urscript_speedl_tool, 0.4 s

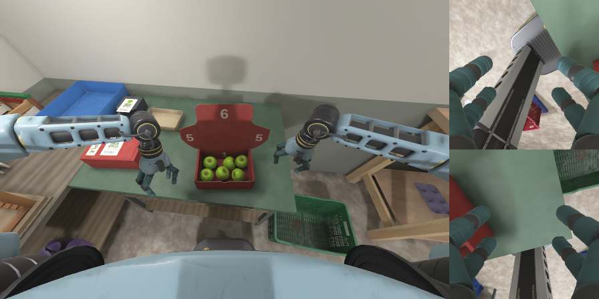R 239 490 287, -3 100 6, 90 5 -44, 63, tips 18 -41 131, 19 39 131, -19 39 131, -19 -39 131. L -222 495 199, -5 93 -35, 66 30 69, 62, tips 19 39 131, 19 -38 131, -19 -39 131, -19 39 131. Base. Head 0 55. Camera 640, 0 82 57, 100 0 0

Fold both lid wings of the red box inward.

speedl(in_tool([0.066, -0.060, -0.069, -0.07, -0.12, 0.86]), a=5) # right
rq_move(138) # right
set_thumb([0.000, 0.013, 0.000]) # right
set_index([0.000, -0.011, 0.000]) # right
set_middle([0.000, -0.013, 0.000]) # right
set_ring([0.000, 0.013, 0.000]) # right
speedl(in_tool([0.123, 0.082, -0.110, -0.18, 0.00, -0.50]), a=5) # left
rq_move(138) # left
set_thumb([0.000, -0.012, 0.000]) # left
set_index([0.000, 0.014, 0.000]) # left
set_middle([0.000, 0.012, 0.000]) # left
set_ring([0.000, -0.012, 0.000]) # left
set_base([0.000, 0.000, 0.000])
set_head([0.00, 0.00])
